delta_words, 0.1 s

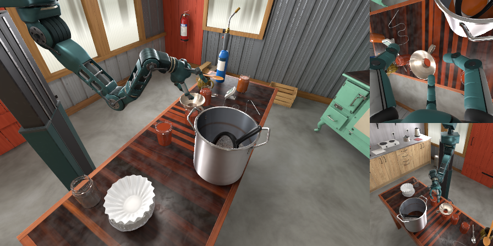R 36 422 702, 45 87 18, -77 48 -41, 85, tips 0 -78 152, 32 18 152, -32 19 152. Camera 708, 1 66 75, 100 -1 0

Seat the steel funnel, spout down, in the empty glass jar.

R left 29 down 39 away 28 ccw 7 tipleft 3 close 1t500500501i500500500m500500500
